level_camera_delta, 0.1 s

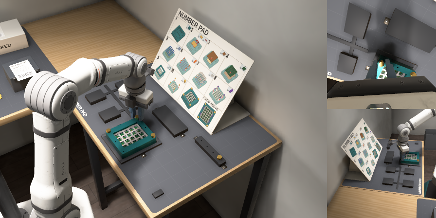R -93 937 955, 0 100 0, 88 0 -47, 21. Camera 985, 0 69 73, 100 0 0

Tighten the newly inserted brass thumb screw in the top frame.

R500500500500442500500
